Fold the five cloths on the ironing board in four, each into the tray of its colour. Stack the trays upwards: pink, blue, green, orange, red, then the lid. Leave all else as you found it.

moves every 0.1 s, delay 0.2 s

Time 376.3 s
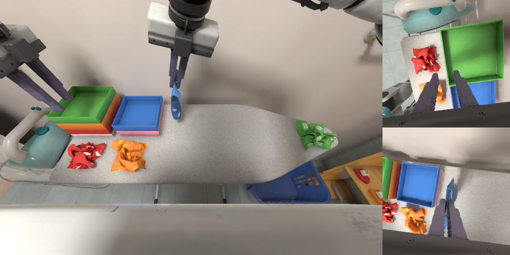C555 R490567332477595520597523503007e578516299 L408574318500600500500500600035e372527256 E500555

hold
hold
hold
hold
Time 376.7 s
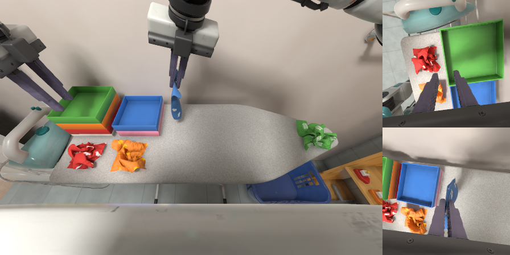C555 R490567332477595520597523503007e578516299 L408574318500600500500500600035e372527256 E500555

hold
hold
hold
hold
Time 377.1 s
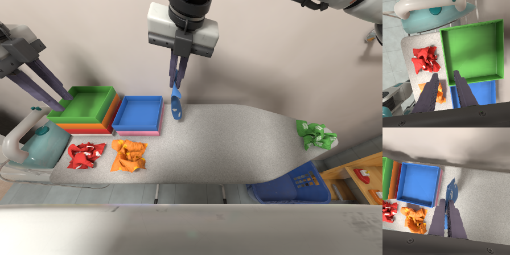C555 R490567332477595520597523503007e578516299 L408574318500600500500500600035e372527256 E500555

hold
hold
hold
hold
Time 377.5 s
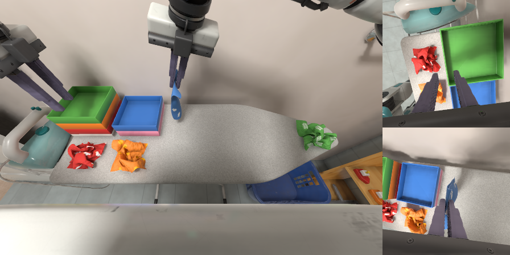C555 R490567332477595520597523503007e578516299 L408574318500600500500500600035e372527256 E500555

hold
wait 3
R491496503499500503500
R482494507497500504500
R477494509496499505500
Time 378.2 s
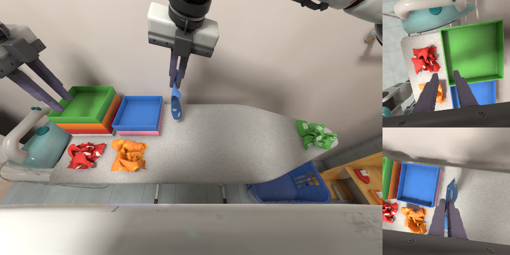C555 R489566332475595520597525503007e577516300 L408574318500600500500500600035e372527256 E500555

R475495509496499506500
R474497509496499506500
R474499508496499506500
R474500508496499506500
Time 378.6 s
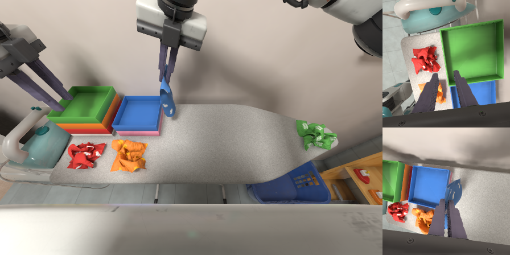C555 R480564335469594514595531502007e568518301 L408574318499600500500500600035e372527256 E500555

R474503507496499506500
R476506506496498506500
R481507505496499505500
R489505503
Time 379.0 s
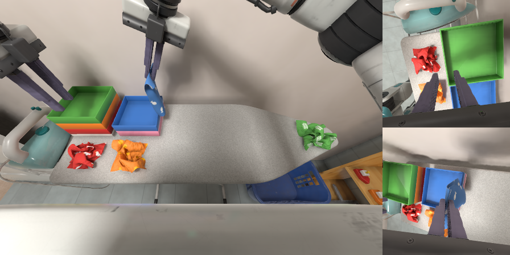C555 R467565339460591506592540502007e560522302 L408574318499600500500500600035e372527256 E500555

R496502500499500502500
R500500500500500501500
hold
R500500500
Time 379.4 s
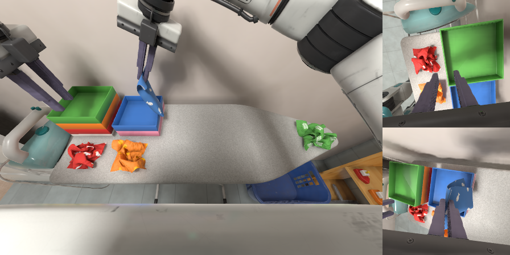C555 R464567340457590503590543501007e557524303 L408574318499600500500500600035e372527256 E500555

hold
R499503500
R498509500500500501500
R496514500
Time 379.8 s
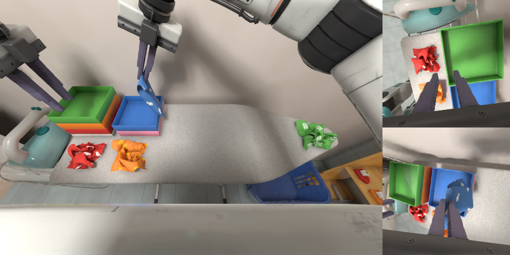C555 R464567340457590504590543501007e557524303 L408574318500600500500500600035e372527256 E500555

R494515501500500501500
R492515501500499501500
R492516501500499501500
R491515500
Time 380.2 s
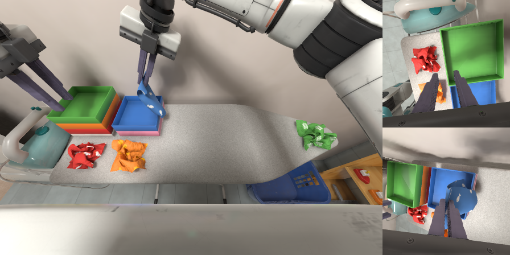C555 R462574340456590503590544501007e557528303 L408574318500600500500500600035e372527256 E500555

R489515500500500501500
R486514500
R485514500
R484514500
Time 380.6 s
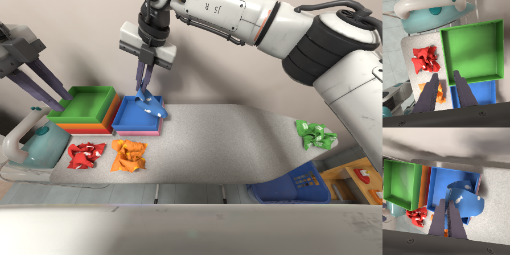C555 R457580340455589503589545501007e553531303 L408574318499600500500500600035e372527256 E500555

R484514500
R484513500
R485514500
R486514500
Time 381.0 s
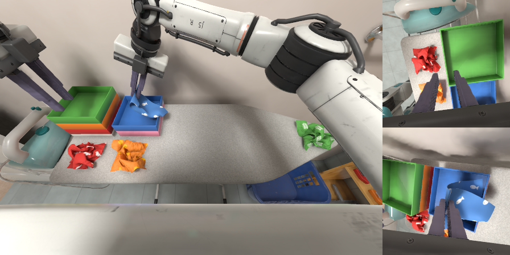C555 R451586340455589503589545502007e546534302 L408574318499600500500500600035e372527256 E500555

R486513500
R489513500
R492514500
R494515501
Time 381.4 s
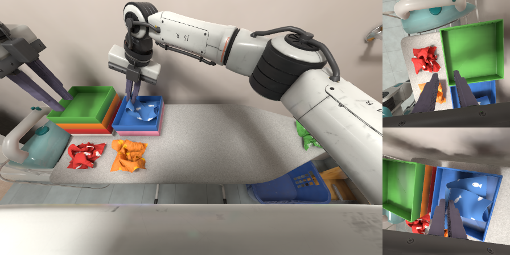C555 R444592340455589503589545502007e540537301 L408574318499600500500500600035e372527256 E500555

R496514501
R498511500
hold
hold
